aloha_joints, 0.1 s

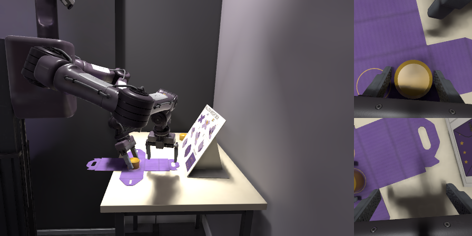R joints 68 39 -80 99 -73 -17 -97, 486 -93 77, 13 22 -97, 87 -50 0, 110. L joints 81 23 -117 116 -49 -41 -40, 377 -1 23, 36 -22 -91, -53 -85 -1, 70. Torso joints 732. Base. Camera 197 -996 471, 35 91 -22, 94 -35 5
[1.414, 0.397, -2.043, 2.022, -0.853, -0.717, -0.703, 0.64, 1.180, 0.684, -1.391, 1.727, -1.276, -0.291, -1.687, 1.00, 0.732, 0.000, 0.000, 0.000]

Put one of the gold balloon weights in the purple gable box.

[1.415, 0.401, -2.045, 2.023, -0.849, -0.715, -0.707, 0.67, 1.180, 0.684, -1.391, 1.727, -1.276, -0.291, -1.687, 1.00, 0.732, 0.000, 0.000, 0.000]
